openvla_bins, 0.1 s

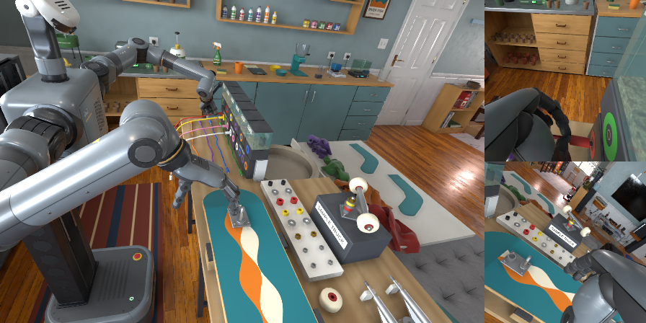R -83 89 555, -12 82 56, 97 -2 24, 96, tips 17 -13 122, 29 106 123, 6 107 125, -18 107 121. L -152 -262 1403, 44 64 63, 66 24 -71, 0, tips 14 -38 108, 24 -52 110, 6 -45 64, -14 -42 57. Base. Camera 1570, 12 -82 -56

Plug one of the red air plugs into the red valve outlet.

128 128 128 128 128 128 255 128 128 128 128 128 128 128 128 128 128 128 128 130 128 128 128 128 128 1 128 128 128 128 128 128 128 128 128 128 128 128 128 128 128
